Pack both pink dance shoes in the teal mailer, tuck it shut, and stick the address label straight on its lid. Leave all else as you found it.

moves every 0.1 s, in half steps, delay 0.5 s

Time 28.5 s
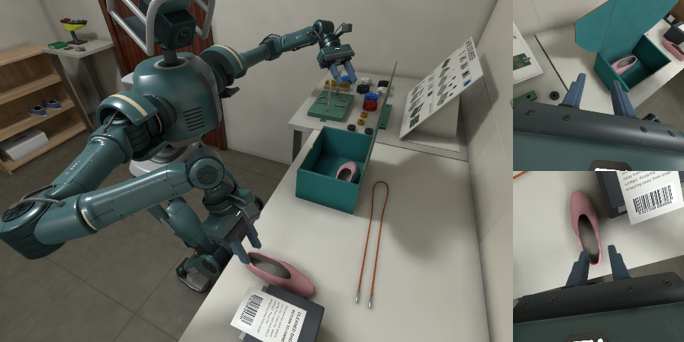C540 R489630331529594482446500416028e400590323 L569593467530555422407500464042e509592564

R507528496500500500500
hold
R500500500
R500500500500500500472
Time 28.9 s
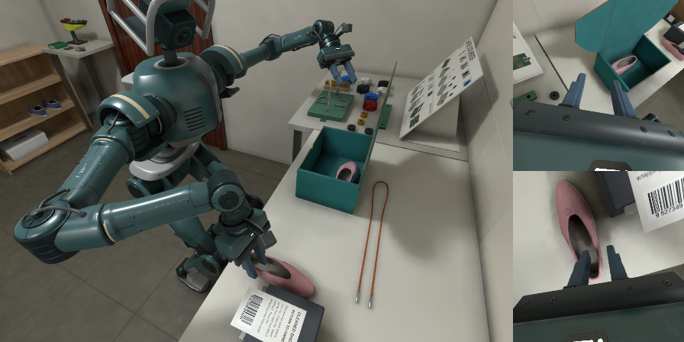C540 R491641329521597485443500418028e406593322 L569593467530555422407500464042e509593564

R500500500
hold
hold
hold
hold
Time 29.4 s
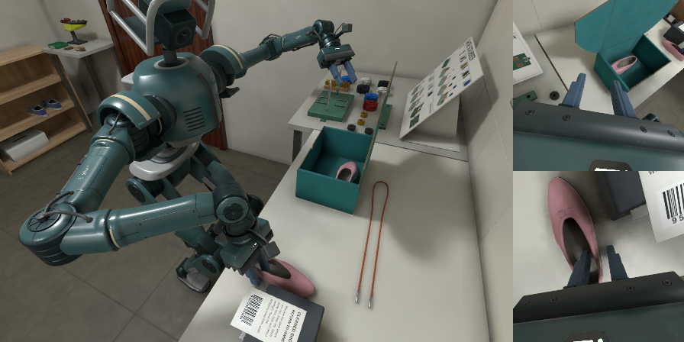C540 R493646328521597485443500418028e407595322 L569593467530555422407500464042e509593564

hold
hold
R501464501500498500509
R504430507500496500500e507476499 Le500502500
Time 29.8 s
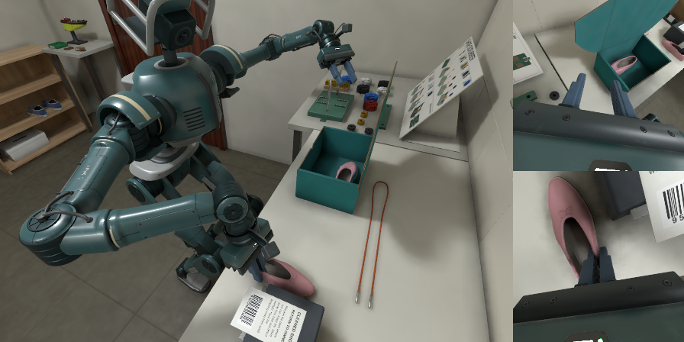C540 R493646328521597485443500418006e407595322 L569593467530555422407500464042e509593564

R513422527500486500500e520474500
R521438547500476500500e533482501
R531450562500468500500e541484501
R535454569500464500500
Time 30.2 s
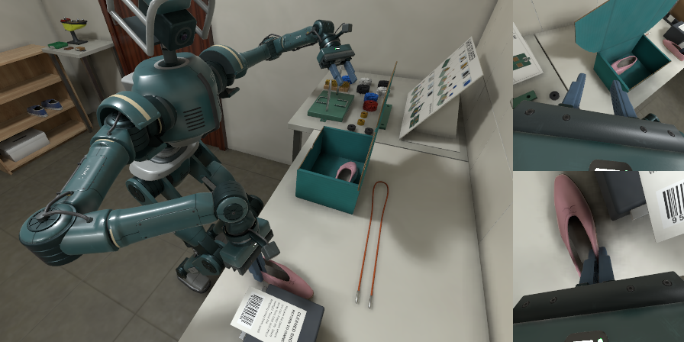C540 R492646328521597485443500418004e407595322 L569593467530555422407500464042e509593564

R537458573500462500500
R535460572500462500500
R535462572501462499500
R535464572501462499500
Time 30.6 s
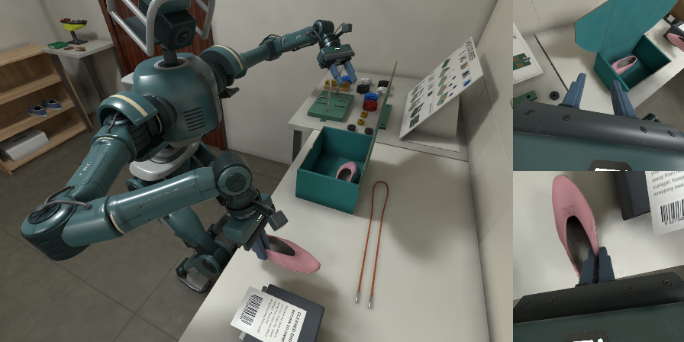C540 R496631335523597488453500412005e411591322 L569593467530555422407500464042e509593564

R535470569500462500500
R535474566500462500500
R535480564500462500500
R533486564501462499500e548484520
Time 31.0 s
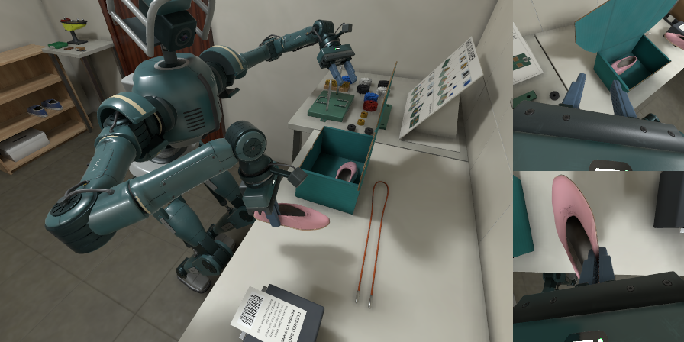C540 R504622350525597494479500402005e421588323 L569593467530555422407500464042e509593564

R534490562500462497500e545488520
R533492561500462497500
R535494561500460500500
R537496559500462500500
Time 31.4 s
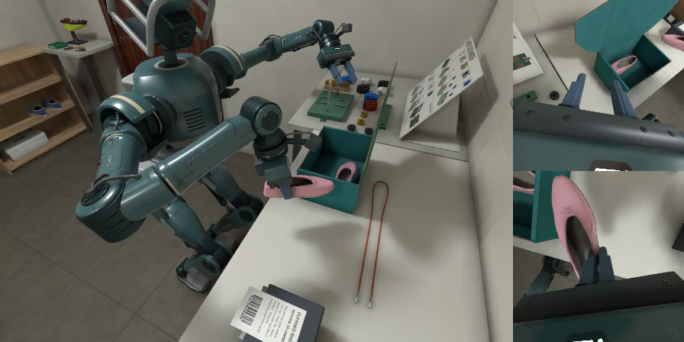C540 R512616366525597502510500400005e436584327 L569593467530555422407500464042e509593564

R541498558500462500500
R545500556500462500500
R550502555501462499500
R552504555501462499500
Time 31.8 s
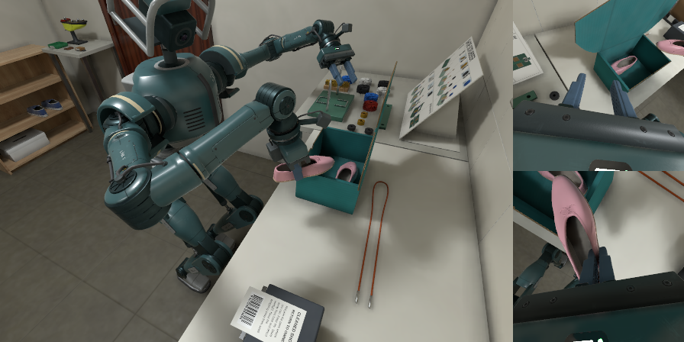C540 R518614377525597509534500406005e444583331 L569593467530555422407500464042e509593564

R557504554501462499500
R562506554499462499500
R564510552499464499500
R558510549499466499500
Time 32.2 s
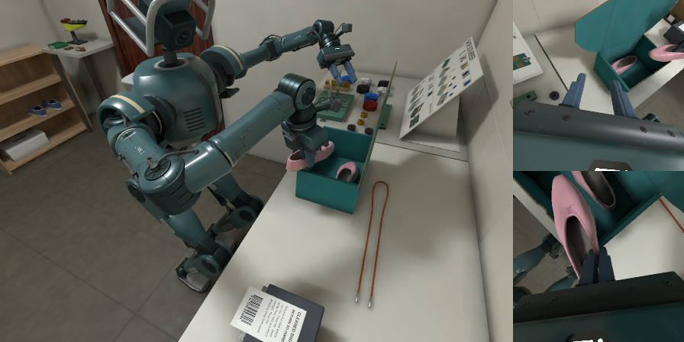C540 R527614389520597515559500419005e456582338 L569593467530555422407500464042e509593564

R535506530501478499500
hold
R501498499
R500498500500500500500
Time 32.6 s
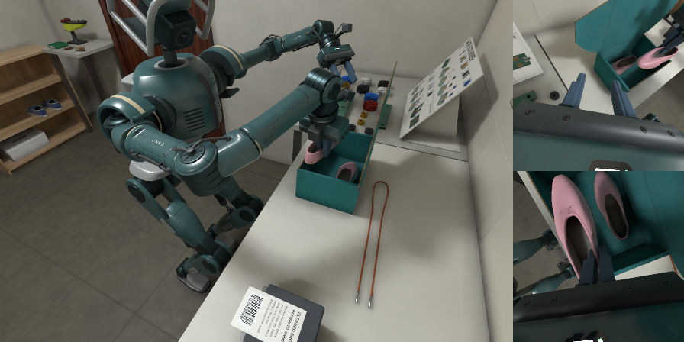C540 R541616402515597520581500441005e471583353 L569593467530555422407500464042e509593564

hold
R500508500
R501544499
R501584499
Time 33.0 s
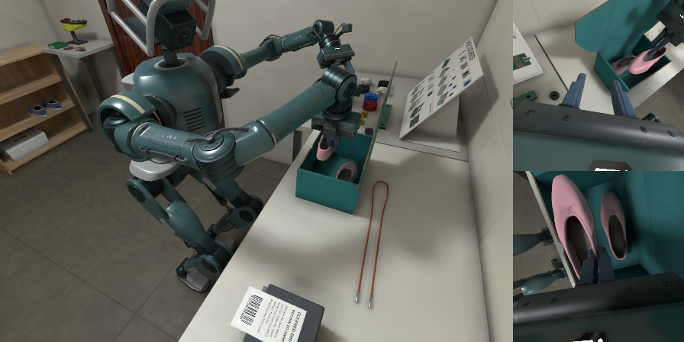C540 R546616405513597522586500449005e475583358 L569593467530555422407500464042e509593564

R501604499
R501602499
R501588499
R500570500500500500514
